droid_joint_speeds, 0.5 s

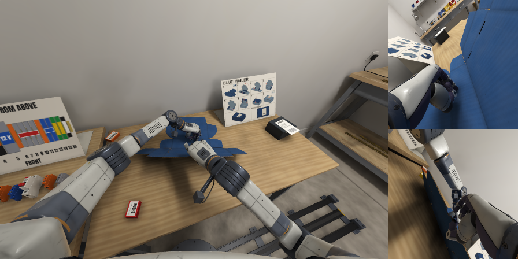R joints 13 19 -43 137 1 -69 7, 439 1 156, 52 11 -85, 60 66 45, 15, tips 16 26 106, 17 70 107, 6 43 74, -10 40 66, -22 39 60. L joints 60 12 -65 48 101 -58 -65, 640 -10 16, -2 -19 -98, -16 97 -18, 0, tips 21 -44 80, 17 -49 125, 6 -43 75, -10 -40 66, -22 -39 59. Torso joints 682. Base. Head 0 45. Camera 129 0 617, 71 0 -71, 0 -100 0

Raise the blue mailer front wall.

[0.02, 0.00, 0.00, -0.02, -0.06, 0.09, -0.02, 0.83, 0.003, -0.003, 0.001, 0.000, 0.000, 0.000, 0.000, 0.000, 0.000, 0.000, 0.000, 0.000, 0.000, 0.000, 0.000, 0.00, 0.00, 0.00, -0.01, 0.00, 0.00, 0.00, 1.00, 0.000, 0.000, 0.000, 0.002, 0.002, 0.000, 0.000, 0.000, 0.000, 0.000, 0.000, 0.000, 0.000, 0.000, 0.000, 0.000, 0.000, 0.000, 0.000, 0.00, 0.00]
